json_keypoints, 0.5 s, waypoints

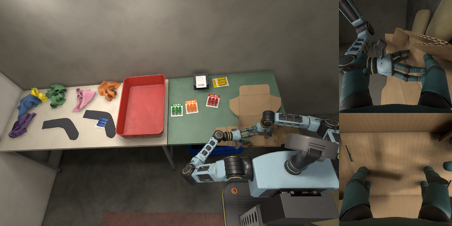R 417 -21 14, 0 0 -100, 2 100 0, 112, tips 18 -66 132, 19 66 131, -19 66 131, -19 -66 131. L 365 58 98, 6 -98 -17, -1 17 -99, 112, tips 18 66 132, 19 -66 131, -19 -66 131, -19 66 131. Base. Camera -194 391 1390, 50 14 -85, 2 -99 -15
{"right": {"points": [416.3, -20.4, 134.4, 415.3, -86.5, 14.5, 417.9, 45.2, 14.2], "thumb": [18.3, -66.2, 131.6], "index": [18.6, 66.1, 131.0], "middle": [-18.6, 66.2, 131.1], "ring": [-18.6, -66.0, 131.0]}, "left": {"points": [357.1, 175.9, 118.5, 364.0, 69.2, 33.2, 365.6, 46.8, 162.9], "thumb": [17.9, 65.9, 131.6], "index": [18.6, -65.8, 131.2], "middle": [-18.6, -65.8, 131.2], "ring": [-18.6, 66.2, 131.2]}, "base": [0.0, 0.0, 0.000]}

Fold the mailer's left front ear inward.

{"right": {"points": [416.4, -21.0, 124.0, 414.9, -81.7, 4.1, 417.6, 39.4, 4.0], "thumb": [17.8, -60.0, 133.0], "index": [18.6, 58.3, 133.1], "middle": [-18.6, 59.9, 133.5], "ring": [-18.6, -59.0, 134.0]}, "left": {"points": [373.9, 238.8, 132.3, 380.7, 132.0, 46.9, 382.7, 109.5, 176.6], "thumb": [18.3, 65.3, 131.3], "index": [18.6, -65.3, 131.4], "middle": [-18.6, -66.1, 131.1], "ring": [-18.6, 65.5, 131.1]}, "base": [0.0, -0.1, 0.000]}
